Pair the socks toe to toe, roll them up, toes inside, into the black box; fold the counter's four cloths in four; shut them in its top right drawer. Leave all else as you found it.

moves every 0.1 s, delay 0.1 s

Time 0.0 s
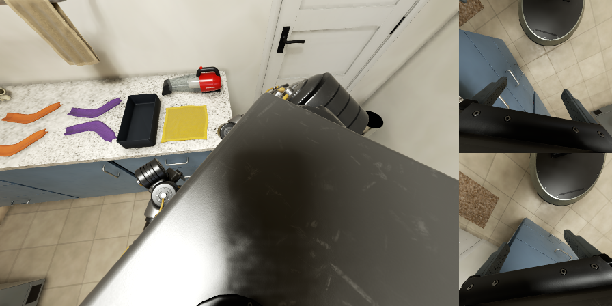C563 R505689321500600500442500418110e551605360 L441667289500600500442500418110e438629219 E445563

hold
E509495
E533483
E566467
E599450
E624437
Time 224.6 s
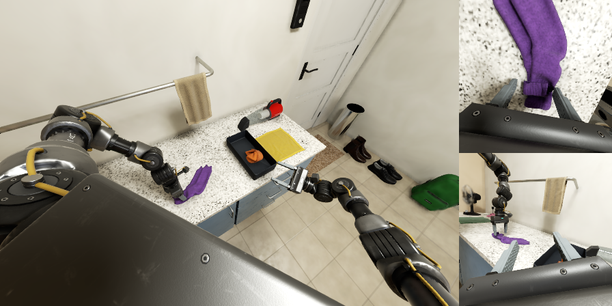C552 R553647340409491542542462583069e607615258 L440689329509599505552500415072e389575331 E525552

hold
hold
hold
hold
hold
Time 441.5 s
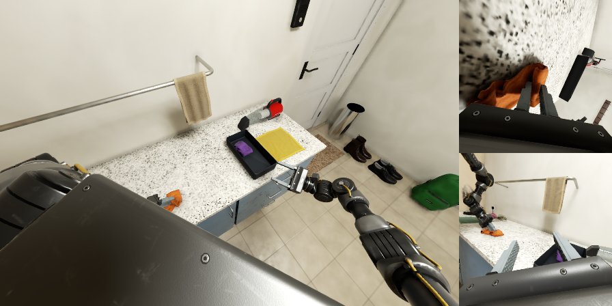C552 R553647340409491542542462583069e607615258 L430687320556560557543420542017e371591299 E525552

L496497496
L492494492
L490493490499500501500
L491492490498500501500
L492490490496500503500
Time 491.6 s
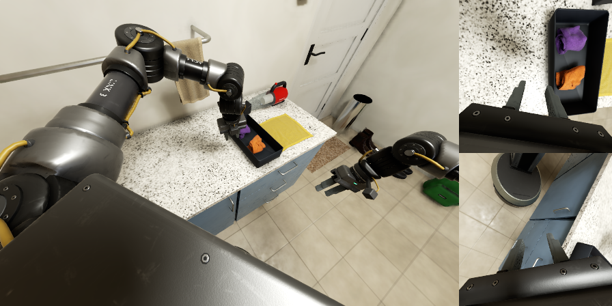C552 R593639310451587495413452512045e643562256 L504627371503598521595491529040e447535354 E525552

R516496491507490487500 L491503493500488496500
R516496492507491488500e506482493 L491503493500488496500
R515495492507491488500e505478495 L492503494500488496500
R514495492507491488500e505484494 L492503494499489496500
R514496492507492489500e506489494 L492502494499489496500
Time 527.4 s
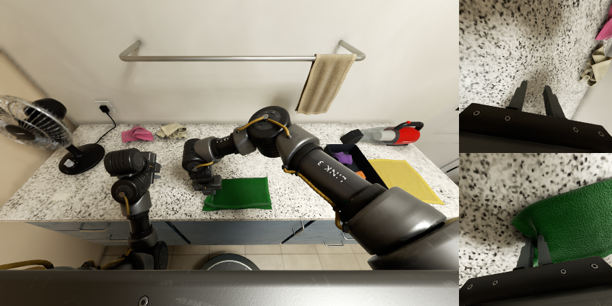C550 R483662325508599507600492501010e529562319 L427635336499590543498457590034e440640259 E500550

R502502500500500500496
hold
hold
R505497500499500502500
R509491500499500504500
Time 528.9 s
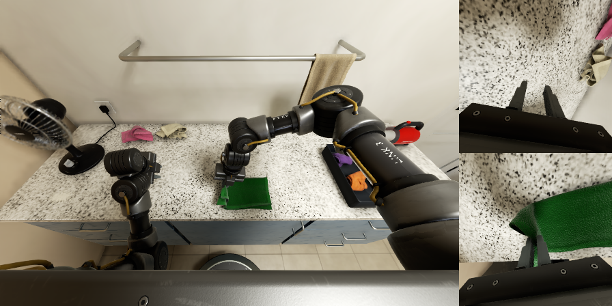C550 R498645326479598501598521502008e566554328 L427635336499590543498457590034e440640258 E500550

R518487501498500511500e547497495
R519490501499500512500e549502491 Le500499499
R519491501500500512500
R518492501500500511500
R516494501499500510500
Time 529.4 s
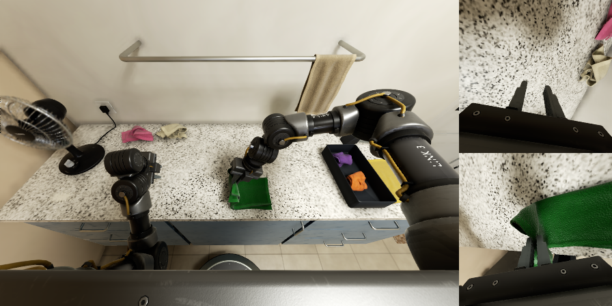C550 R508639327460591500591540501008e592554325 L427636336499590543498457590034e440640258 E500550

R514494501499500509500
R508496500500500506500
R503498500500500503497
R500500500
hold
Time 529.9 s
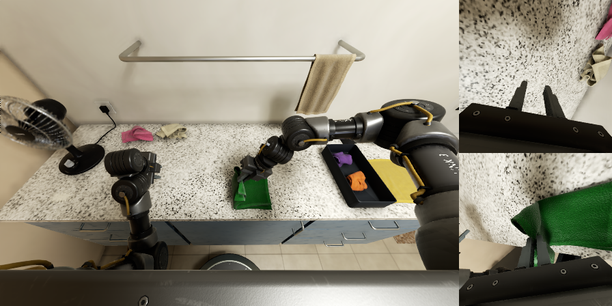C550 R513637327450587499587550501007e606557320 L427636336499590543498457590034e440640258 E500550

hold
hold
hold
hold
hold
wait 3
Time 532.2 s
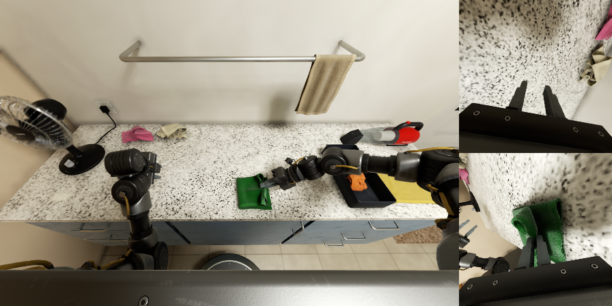C550 R539654329425567499567575501007e633573298 L427636336499590543498457590034e440640258 E500550

R510514500500500503500
R506507500
hold
R500500500
hold
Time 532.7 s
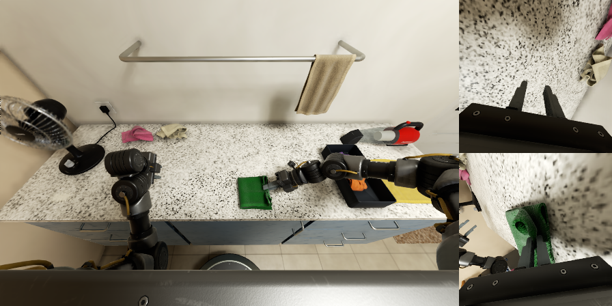C550 R542659329423564499564577501007e634577295 L427636336499590543498457590034e440640258 E500550

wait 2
R501498500500500500515
R502497500
R503496500
R504496500
hold
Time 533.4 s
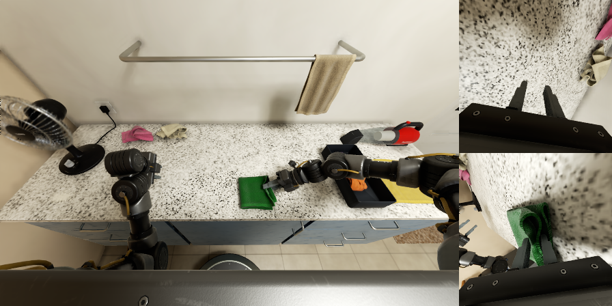C550 R543658329423564499564577501022e635576295 L427636336499590543498457590034e440640258 E500550

hold
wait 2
R506497500
R512493500
R516490500
R517489500500500499500
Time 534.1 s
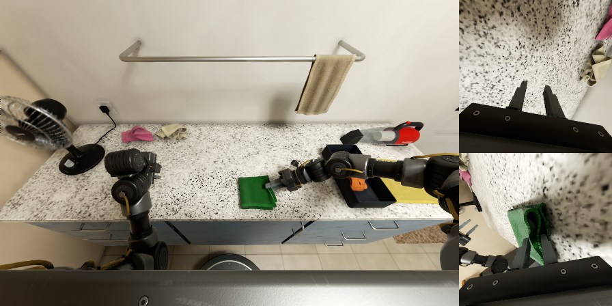C550 R546656329424564499564577501022e637574293 L427636336499590543498457590034e440640258 E500550

R518487500500500496500
R517484500500500493500
R511482500500500489500
R505481500500500486500
R500482500500500485500
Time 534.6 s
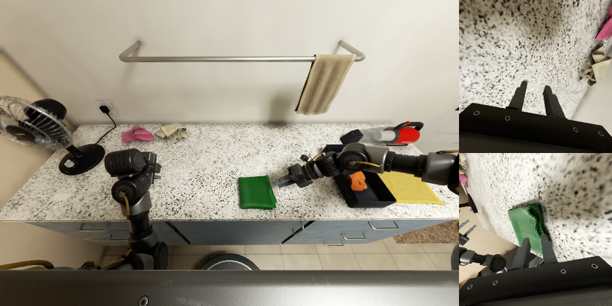C550 R555649329430572499572570501022e641566291 L427636336499590543498457590034e440640258 E500550

R498483500500500484500
R498484500500500486500
R498486500500499488500e487480517
R499492500500500493500e490486513
R499497500499500497500e496494504
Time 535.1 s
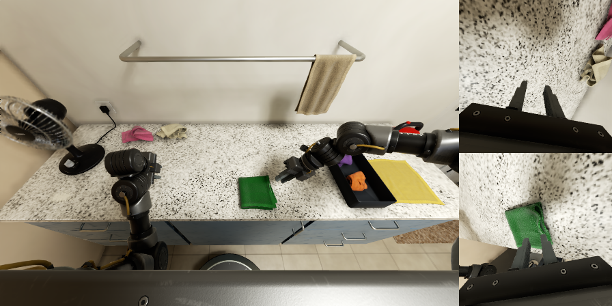C550 R554640329451587500587549501022e637555298 L427636336499590543498457590034e440640258 E500550

R500500500e498498502
Re499500501
hold
hold
R495503500501500497540
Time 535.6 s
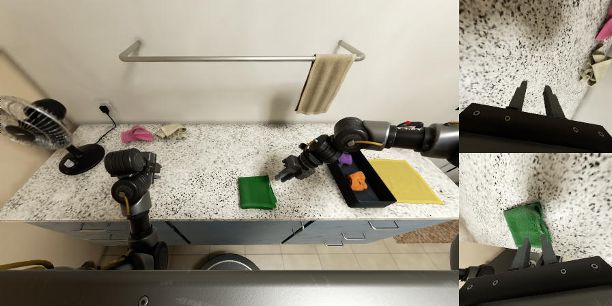C550 R554639329453588499588547501022e635553300 L427636336499590543498457590034e440640258 E500550

R491506500501500495540
R489508501500500493540
R488508501500500492540
R486509501500500492540
R486510500500500491529
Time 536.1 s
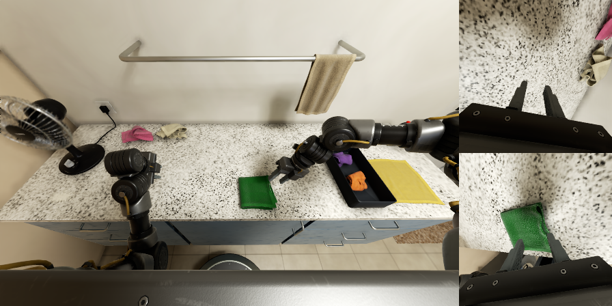C550 R550642330461592500592539501055e628554306 L427636336499590543498457590034e440640258 E500550

R485510501500500490500
R484510501500500490500
R483511501500500490500
R483512501500500490500
R485513501500500490500
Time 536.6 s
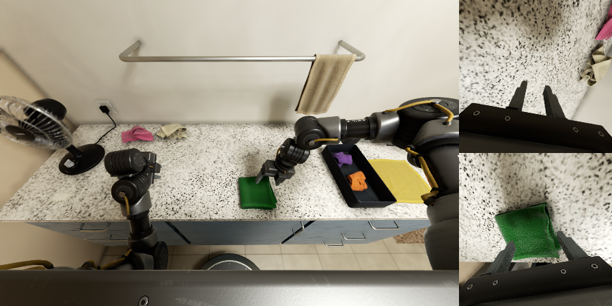C550 R542648330478598500598522501084e611554317 L427636336499590543498457590034e440640258 E500550

R487514501500500490500
R489515501500500491500
R491516501501500492500
R493515501501500493500
R495514501500500494500
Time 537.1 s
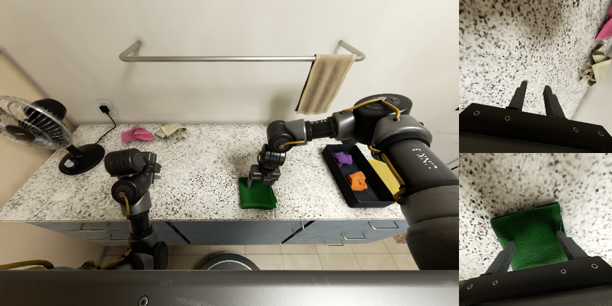C550 R535655331495600500600505501084e592557325 L427636336499590543498457590034e440640258 E500550

R497513500
R499513500
R500509500e498503500
hold
hold
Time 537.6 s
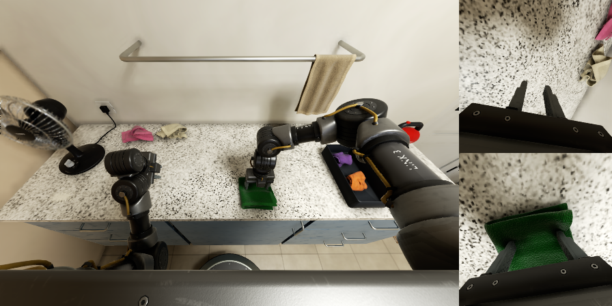C550 R534661331500600500600500501083e585561326 L427636336499590543498457590034e440640258 E500550

hold
R504504504
R508504510
R511504515
R512504517
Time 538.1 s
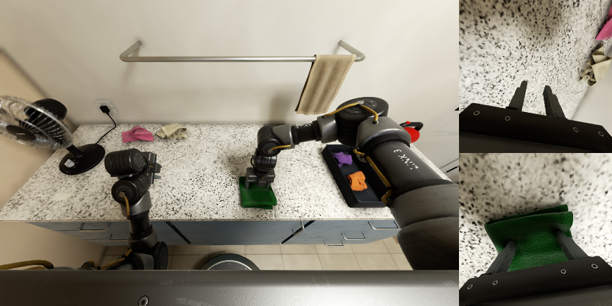C550 R535661333500600500600500501083e586560326 L427636336499590543498457590034e440640259 E500550

R511504517
R510504515
hold
R504504504
R502504502
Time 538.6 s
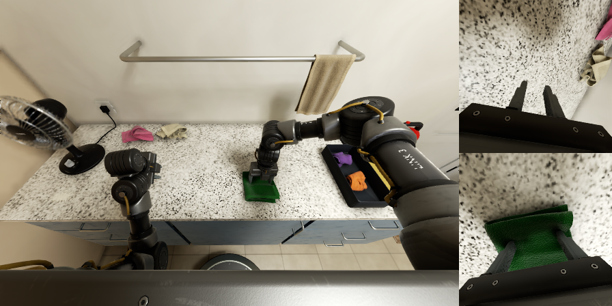C550 R539661340500600499600500501083e588559326 L427636336499590543498457590034e440640259 E500550

hold
R503504502
R507503504
R512503506
R516503508
R518502509
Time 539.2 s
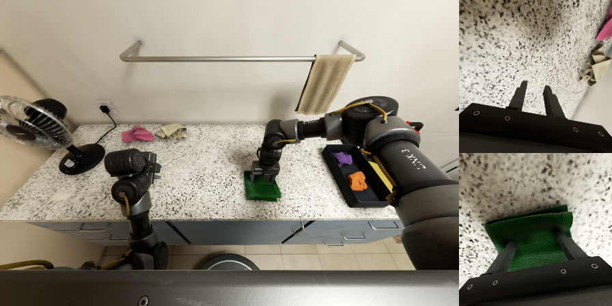C550 R542661341500600500600500501083e590559325 L427636336499590543498457590034e440640258 E500550

R520502511
R521503512
R521503511
R521503511
R520503511
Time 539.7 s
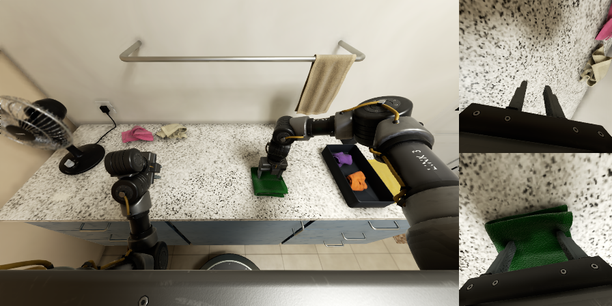C550 R551661347500600500600500501083e596558324 L427636336499590543498457590034e440640258 E500550

R518503510
R517503509
R514503508
R510503505
hold
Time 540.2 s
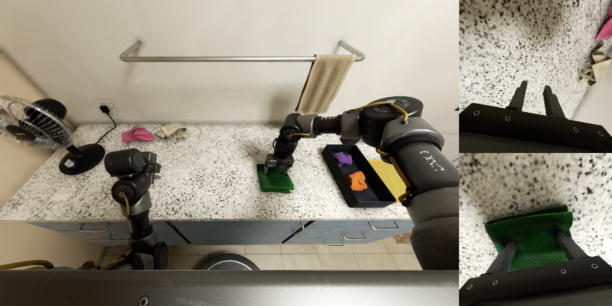C550 R558661351500600500600500501083e600557322 L427636336499590543498457590034e440640258 E500550

hold
hold
R510503504501500500500
R519503508502500500500
R525503510502500500500
R527503511502500500500e513497495
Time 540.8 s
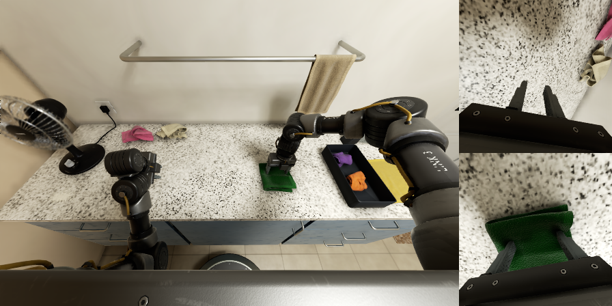C550 R562661353500600501600500501083e602557322 L427636336499590543498457590034e441640258 E500550

R529502512502500500500e514496494
R530502514503500500500e515497493
R533503515503500500500
R535503515503500500500
R536502514503500500500
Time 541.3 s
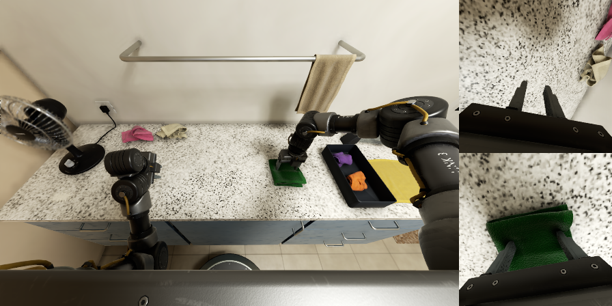C550 R576661360500600505600500501083e609555319 L427636336499590543498457590034e440640258 E500550

R535502514503500500500
R534503514503500500500
R532503513503500500500
R530502512503500500500
R527502511
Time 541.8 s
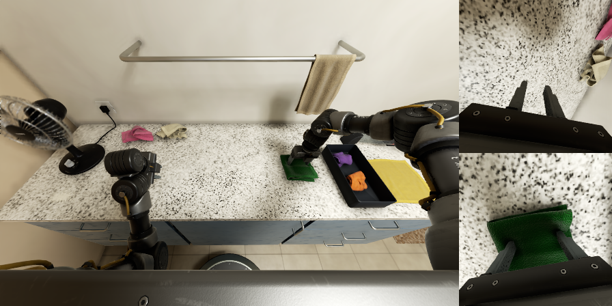C550 R593661367500599510600500501083e616556315 L427636336499590543498457590034e440640258 E500550

R526502510502500500500
R522503509502500500500
R515503506
R506502502
hold
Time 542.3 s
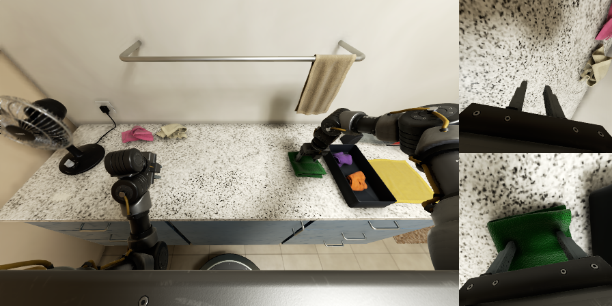C550 R604661372500599513600500501083e618556314 L427636336499590543498457590034e440640258 E500550

hold
R501491499500500501492
R499480498
R496475495500503501492
R491476493500506501492
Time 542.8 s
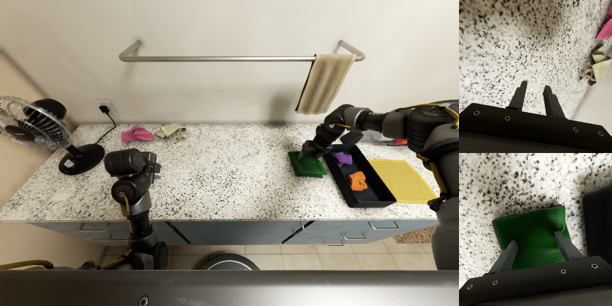C550 R603655371500599514600500501072e619554312 L427636336499590543498457590034e440640258 E500550

R486477490499510502492
R482478487498514504492
R480478486497517504492e504486497
R479478485497518504492e504486497
R477476484498518505494e504488496
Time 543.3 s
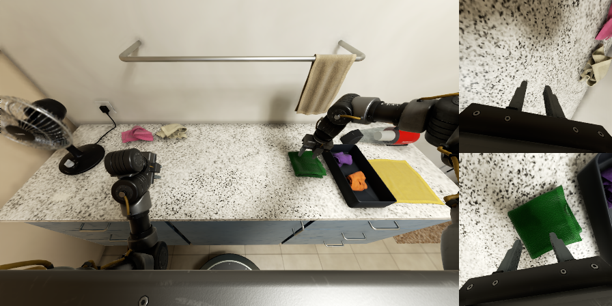C550 R595643365497599511597505477051e623546310 L427636336499590543498457590034e440640258 E500550

R477478483498519505500
R477482484500519505500
R478487485501519506500
R479490486501519506500
R479490487501518506500
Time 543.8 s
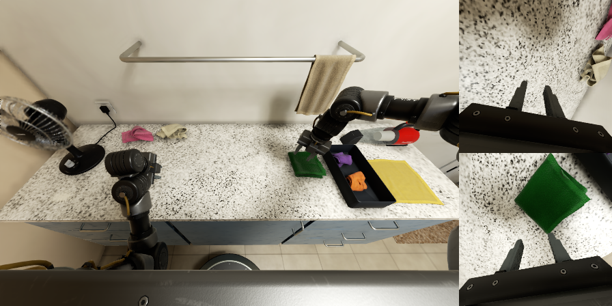C550 R583634357492599513582514445050e627543307 L427636336499590543498457590034e440640258 E500550

R480491488502516505500
R481491489502515505500
R483492489501515505500
R484492490501514504500
R486493491501513504500
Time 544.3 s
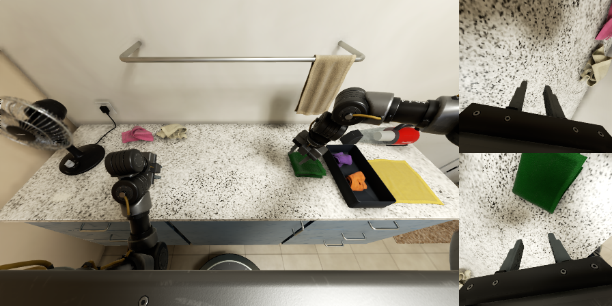C550 R573629351488597519561523424050e630543305 L427636336499590543498457590034e440640258 E500550

R487493492501511504500
R492496494500507502500
R497499498
R499500500500500500500
hold
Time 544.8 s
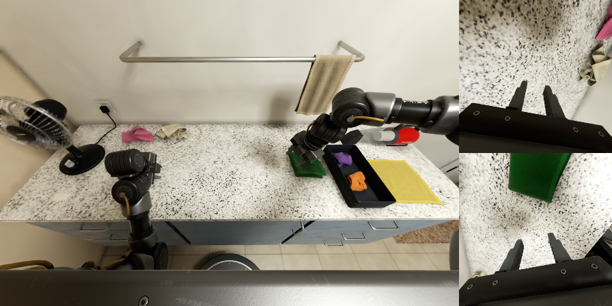C550 R569627348487597522549526417050e629542305 L427636336499590543498457590034e440640258 E500550

L500500501500500500507
L498499508500496498500
L497499516501492495500
L496499521502490494500
L496500523502489494500
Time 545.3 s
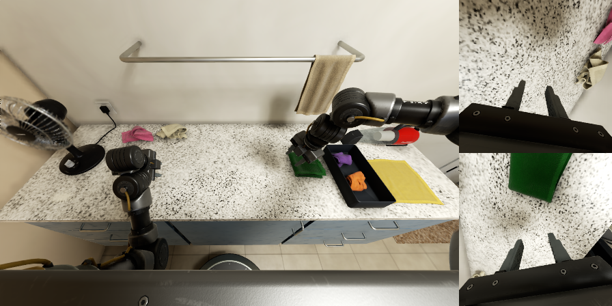C550 R569627348487597522549526417050e629542305 L426636340500590543490457590041e440640261 E500550

L496500524502489495500
L495499525502489494500
L495500526502488493500
L495500528503487493500
L495500530503486493500
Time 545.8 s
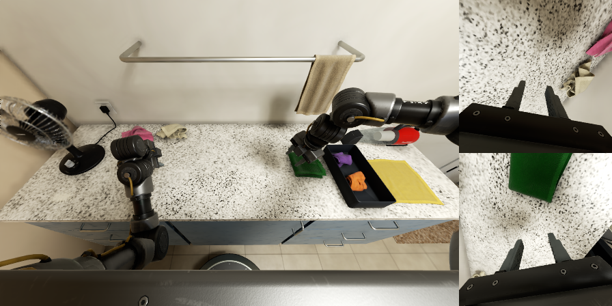C550 R569627348487597522550526417050e629543305 L423636354501588547466457583041e439637269 E500550

L494500531503485492500
L494500532503485492500
L493499533503484492500
L493499534503484492500
L493500534503484491500
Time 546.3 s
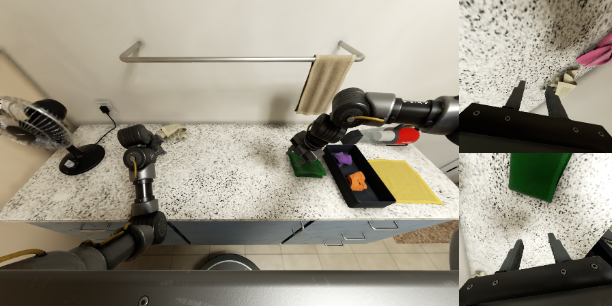C550 R569627348487597522550526417050e629543305 L420636371500586551438460568041e436632279 E500550

L494502534503484490500
L495503533503484490500
L495504534503484490500
L494504533503485490500
L495504531503486490500
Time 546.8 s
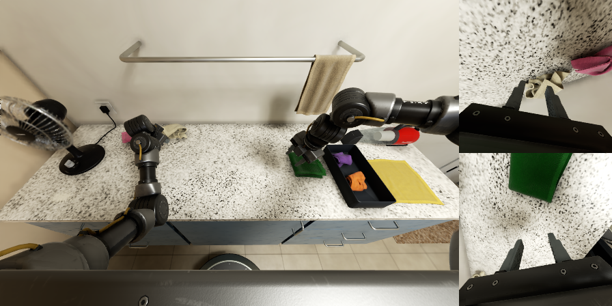C550 R569627348487597522550526417050e629543305 L417638389500583555415471544041e437624290 E500550

L494503531503486490500
L495503530502487491500
L495503528502487491500
L495503526502488492500
L495503524502489493500
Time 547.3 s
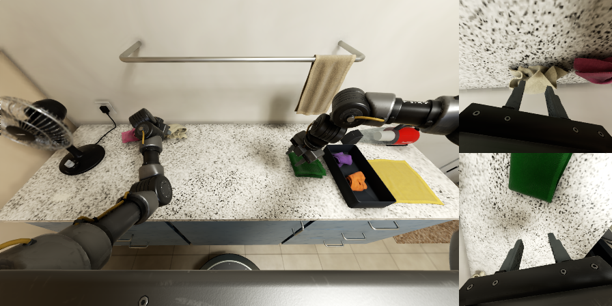C550 R569627348487597522550526417050e629543305 L414640405501581558403485521041e440614301 E500550

L496503523502489493500
L496503522502489493500
L496502521502490493500
L496502519502491494500
L498501512
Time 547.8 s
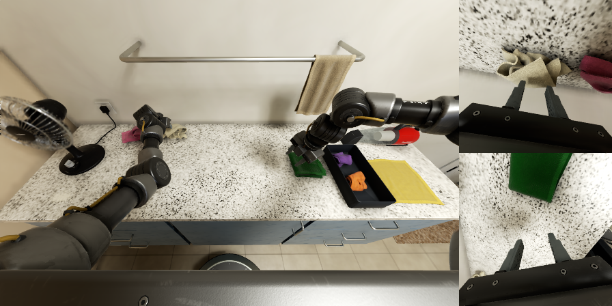C550 R569627348487597522550526417050e629543305 L411642417500579561400498502041e439602311 E500550

L499500504501498499500
hold
L500500499500500500500
hold
hold
L501503502
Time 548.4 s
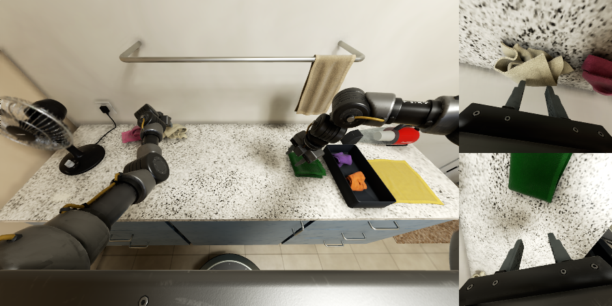C550 R569627348487597522550526417050e629543305 L411642419499579562400500498041e438599313 E500550

L502507503
L503509503
L504511503
L505512504
L504512504
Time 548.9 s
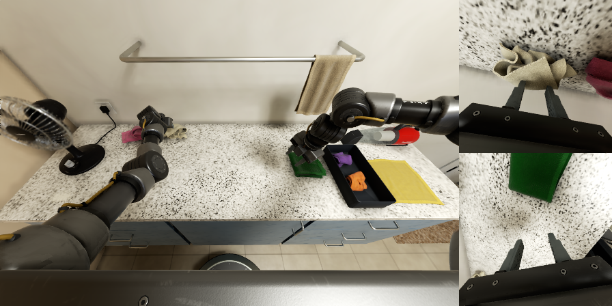C550 R569627348487597522550526417050e629543305 L412646421499579561400500498041e437598314 E500550

L503513503
L502514502
L502514501
L501513501
L500511500
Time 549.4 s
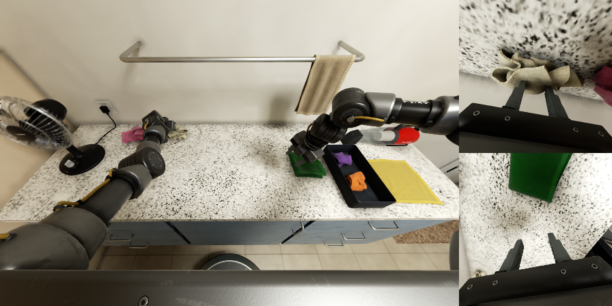C550 R569627348487597522550526417050e629543305 L414653422499579562400500499040e435595315 E500550

L500510500
L501508500
hold
hold
hold
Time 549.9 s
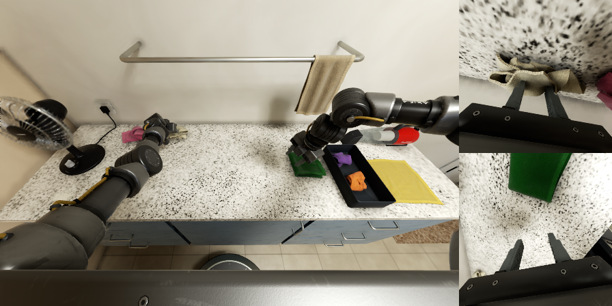C550 R569627348487597522550526417050e629543306 L414655423499578562400500498040e433594316 E500550

L506504492
R500500501 L512504485
L517504481
L519502481498500500497e526522485
Re499495500 L521503480497500500509
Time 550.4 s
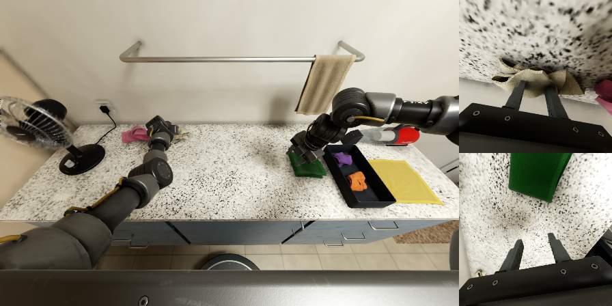C550 R569627348487597522550526417050e629542305 L419655417499579562400500498041e440603311 E500550

L521502481
L521501480498500499500
L521500479498500499500
L523500478498500500500
L524500477497500500500
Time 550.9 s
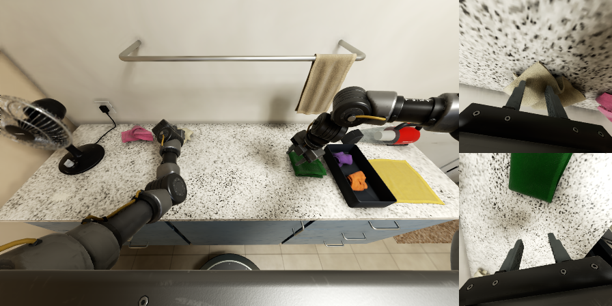C550 R569626348487597522549526417050e629540305 L430655406499581559400500498040e452612302 E500550

L525500477
L526500476498500500500
L527501474497500500500
L527500474497500500500
L527500474497500500500e499514481
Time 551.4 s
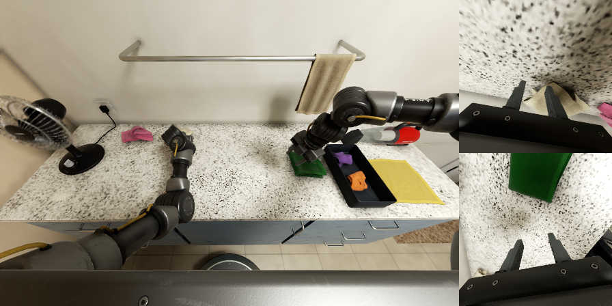C550 R569626348487597522550526417050e629541305 L443655393499583555400500498040e459620292 E500550

L528500473497500500500
L528501473497500500500
L529501474497501500500
R500500500 L529500475497501500500
L529500475497500500500
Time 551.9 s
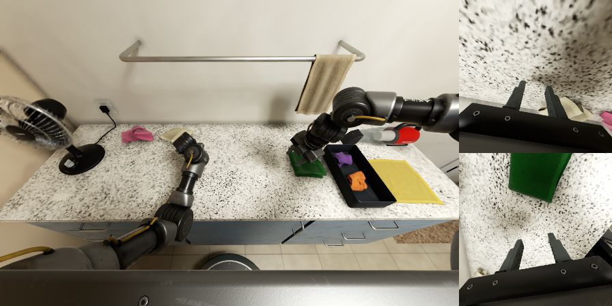C550 R569626348487597522550526417050e629541305 L459656379499586551400500499040e458626283 E500550

L528500476e484504499
L527500477497500500500e476504503
L525501478e472501506
L524500478497500500500e473498508
L523501479497500500500e476497508
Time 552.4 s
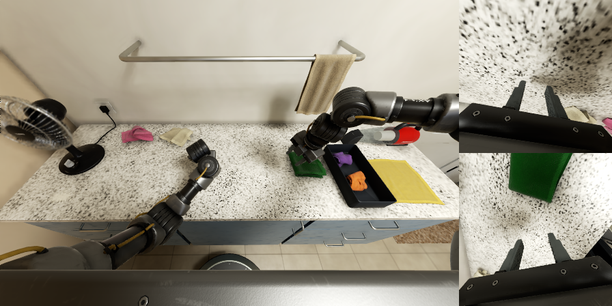C550 R569626348487597522550526417050e629541305 L474656367499588548400500498040e448628283 E500550

L522500480497500499500e481497507
L521500481e487497506
L519499482498500500500e491497505
L519499483498500500500e494497504
L518500483498500500500
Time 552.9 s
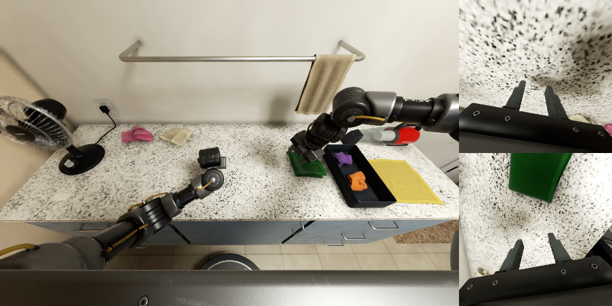C550 R569627348487597522550526417050e629541305 L485656357499589545400500498040e439627287 E500550

L518500484498500500500
L516500486498501500500
L510500491
hold
hold
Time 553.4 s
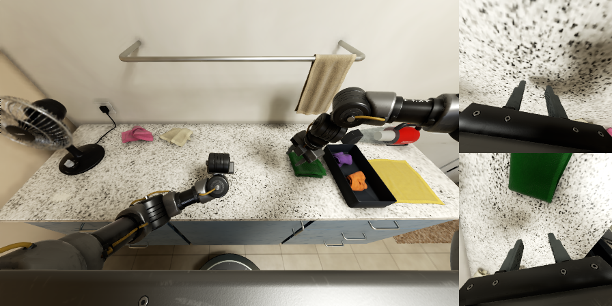C550 R569627348487597522550526417050e629541305 L493656350499591542400500499040e439625289 E500550

hold
L491496505500501500508
L481491511501503501500
L475489514501504502500
L473489515501504502500
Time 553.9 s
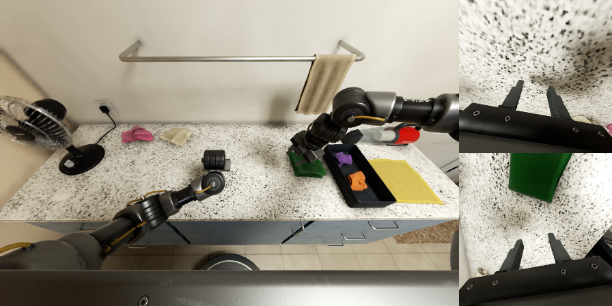C550 R569627348487597522550526417050e629541305 L488654353500590543400499502048e436625289 E500550

L472488516501504502500
L470487517502504502500
L468486518502504502500e490503495
L467487520501505502500e497506491
L467492525501505501500
